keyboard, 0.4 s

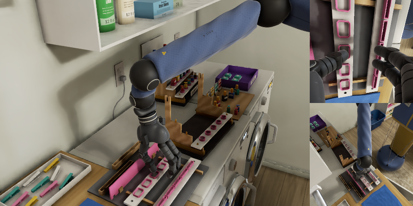R 1 652 779, 20 97 -12, 83 -24 -50, 49, tips 0 -37 177, 15 34 178, -15 34 178. Camera 720, -2 46 89, 100 4 0

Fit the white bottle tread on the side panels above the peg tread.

> a19 f3 w11 i4 j8 thumb 0 1 0
